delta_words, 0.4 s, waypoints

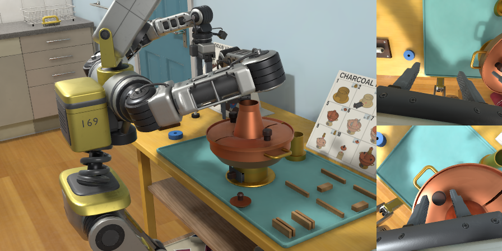R 112 523 1465, 3 94 34, 100 0 -9, 45. L 30 443 1651, 0 100 0, 33 0 -94, 79. Base. Camera 712, -2 35 94, 100 6 0

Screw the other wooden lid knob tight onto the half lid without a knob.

R down 2 away 1 tipnear 5
